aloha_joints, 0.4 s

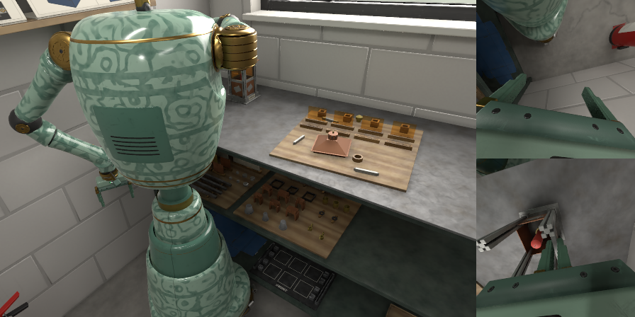R joints 94 -10 -105 48 128 -94 113, 531 58 1013, 0 0 -100, 48 88 0, 8. L joints -10 52 -55 97 33 -55 104, 131 324 646, 1 1 -100, -56 83 0, 110. Torso joints 402. Base. Camera -817 -393 1497, 82 16 -54, 16 -99 -6
[-0.169, 0.904, -0.956, 1.688, 0.579, -0.954, 1.810, 1.00, 1.644, -0.168, -1.837, 0.836, 2.241, -1.645, 1.980, 0.07, 0.402, 0.000, 0.000, 0.000]

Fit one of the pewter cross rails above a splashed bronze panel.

[-0.169, 0.904, -0.956, 1.687, 0.579, -0.954, 1.809, 1.00, 1.563, -0.188, -1.853, 0.785, 2.169, -1.583, 1.936, 0.00, 0.402, 0.000, 0.000, -0.001]
